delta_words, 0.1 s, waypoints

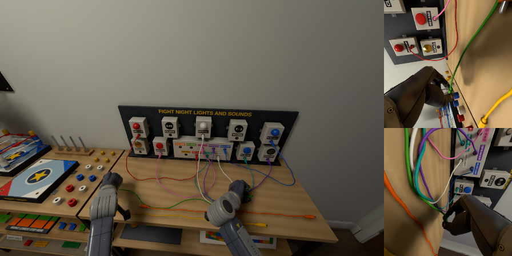R 246 582 347, 80 59 6, -2 -6 100, 1, tips 14 35 125, 16 58 125, 7 45 63, -10 42 57, -22 41 51. L -397 569 390, -78 57 26, -28 5 -96, 2, tips 14 -35 125, 16 -58 126, 6 -45 63, -10 -42 57, -22 -41 52. Base. Camera 627, 0 54 84, 100 0 0

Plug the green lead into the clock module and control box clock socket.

R left 24 up 15 away 19 ccw 9 tipright 1 close 1t502507498i501492497m500500500r499501501l501499501 L right 27 up 29 away 14 tipnear 1 cw 9 tipleft 1 close 1t502493498i501508498m500501501r501501501l501501501 B500500500
